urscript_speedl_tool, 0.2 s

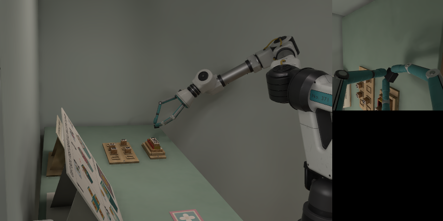R -4 457 1464, -69 71 -14, 72 64 -26, 15, tips 0 -9 197, 16 6 198, -15 4 199. Base. Camera 1331, 2 26 97, 100 -8 0

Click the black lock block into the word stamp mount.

speedl(in_tool([-0.098, -0.014, -0.014, -0.90, 0.10, 1.09]), a=5)
rq_move(254)
set_thumb([0.000, 0.000, 0.000])
set_index([0.000, 0.000, 0.000])
set_middle([0.000, 0.000, 0.000])
set_base([0.000, 0.000, 0.00])
